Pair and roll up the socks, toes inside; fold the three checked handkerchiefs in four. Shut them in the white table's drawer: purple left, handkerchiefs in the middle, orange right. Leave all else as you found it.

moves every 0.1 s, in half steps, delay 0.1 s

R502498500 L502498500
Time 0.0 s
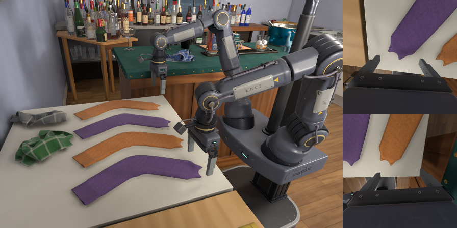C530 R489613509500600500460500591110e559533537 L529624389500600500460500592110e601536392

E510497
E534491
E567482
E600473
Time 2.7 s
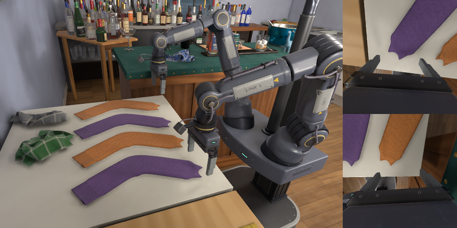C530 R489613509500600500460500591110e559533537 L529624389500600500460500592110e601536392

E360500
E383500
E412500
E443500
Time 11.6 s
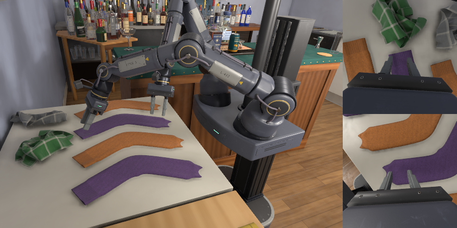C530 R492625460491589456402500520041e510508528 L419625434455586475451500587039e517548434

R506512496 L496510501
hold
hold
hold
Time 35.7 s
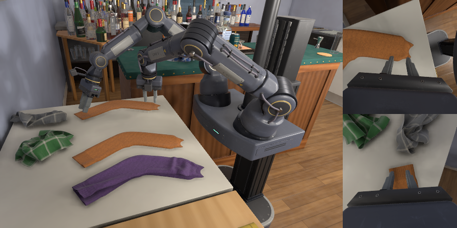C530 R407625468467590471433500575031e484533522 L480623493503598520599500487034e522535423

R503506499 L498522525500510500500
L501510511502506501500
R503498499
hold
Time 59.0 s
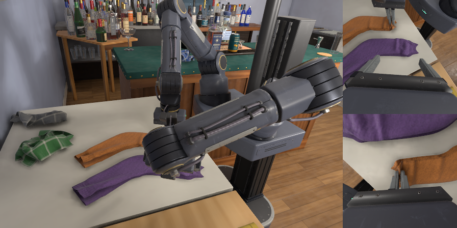C530 R504628422507600499401507514005e501521485 L507610369512574566598500482110e571540351

R495478503496500473500
R492480504496500473500
R491484503496500473500 L501498503
R491488503496500473500
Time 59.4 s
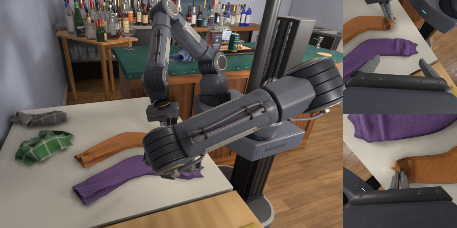C530 R503624422523597497404523514004e495524490 L507610368512574566598500482110e571540351

R489490503496500473500
R489494503496500475500
R491498503496500475500
R490500505496500473500
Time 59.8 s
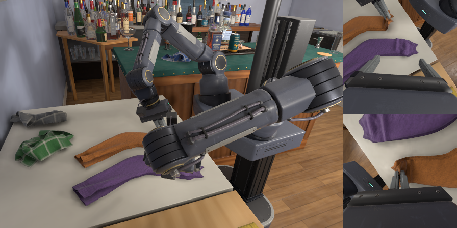C530 R500622423541591494410542513004e488530494 L507609369512574566598500482110e571540351

R488500504496500473500
R488500504496500473500
R489500503496500475500
R488504504496500475500
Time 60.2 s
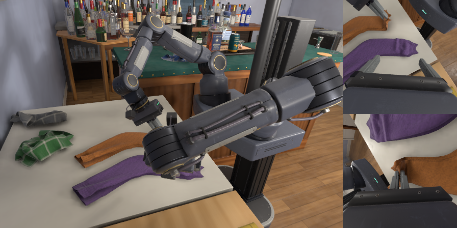C530 R497623423560579492421561511004e481542496 L507609369512574566598500482110e571540351

R488506504496500475500
R488512504497500478500
R489518503496500480500
R492518504497500484500
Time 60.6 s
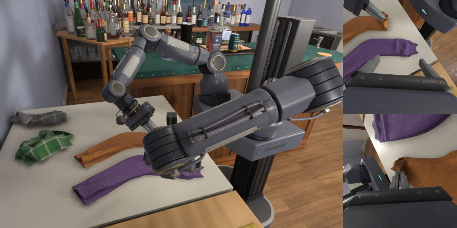C530 R494625423573568490433573509004e476552496 L507609369512574566598500482110e571540351

R495512503499500489500
hold
hold
hold
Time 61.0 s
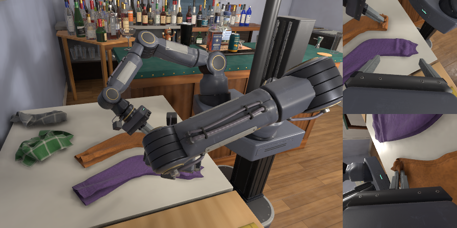C530 R493627424576564490436576509004e475555496 L507609369512574566598500482110e571540351

R501500503
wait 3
R501498503
hold
hold
R504496501498500499512
R506492500
R506492502500500500500
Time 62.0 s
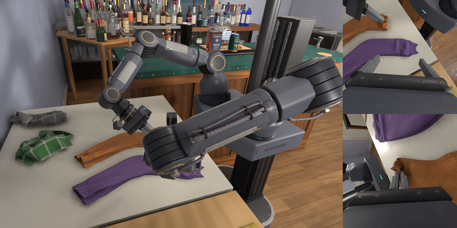C530 R494627424576564489436577509004e475555496 L507610369512574566598500482110e571540351

hold
hold
hold
hold
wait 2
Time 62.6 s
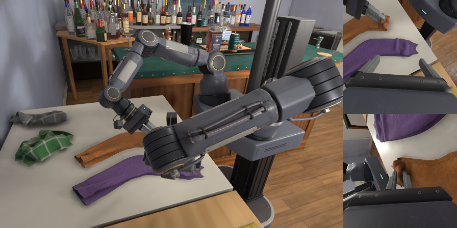C530 R494626424576564489436577509016e476554496 L507609369512574566598500482110e571540351

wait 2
R497496503
R492492504
R486486504
R482482504499500502504
R480480504502500513500
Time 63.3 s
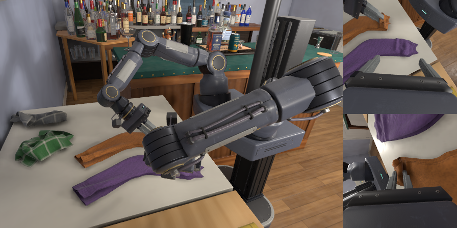C530 R492624424576564489436577509016e476554496 L507610369512574566598500482110e571540351

R480480504502500524508
R484480505503500528500
R487484506504500531504
R495486503504500531500
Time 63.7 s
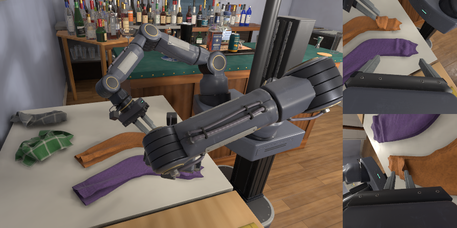C530 R488621424566575490426566510024e478546497 L507609369512574566598500482110e571540351

R504486501504500531504
R510488501504500531500
R513488500504500533503
R515490501504500531500
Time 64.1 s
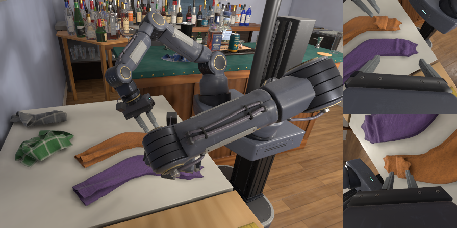C530 R488618424544590494411544513035e486532496 L507609369512574566598500482110e571540351

R517492499504500531504
R517494499504500531500e533462490
R517494499504500531503
R515496501504500533500
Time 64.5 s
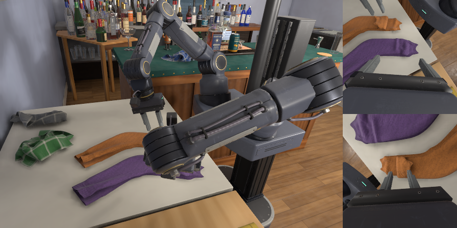C530 R492617424522598497403522514042e494523494 L507609369512574566598500482110e571540351

R513500500504500533504
R513502500504500531500
R513504500504500531504
R512506502504500531500
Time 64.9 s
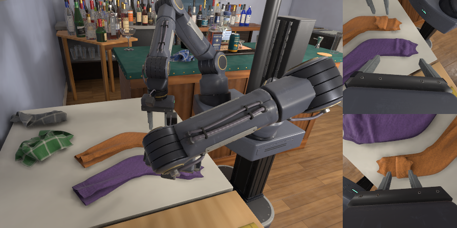C530 R494617423498600500401498514050e503516489 L507610369512574566598500482110e571540351

R512506502504500531500
R510506501502500524500
R508504501503500516500
R504502501501500509500
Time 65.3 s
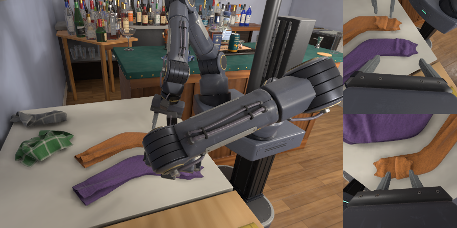C530 R496618423480598502403479514050e510513484 L507609368512574566598500482110e571540351

R501500503499500504503
R501500504500500500500
hold
hold
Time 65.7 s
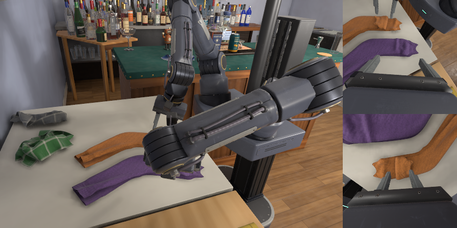C530 R497619423476597503404475514050e512513483 L507609369512574566598500482110e571540351

hold
hold
R513502498499500496494
R529504495499500491484
R540512493498500487500
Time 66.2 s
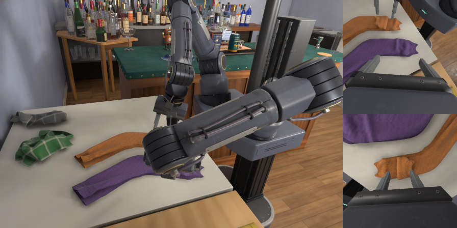C530 R499619423478598503403478514053e511513483 L507610369512574566598500482110e571540351

R549520493498500482478
R549528493498500482500
R544532496497500484495
R530530498497500489500
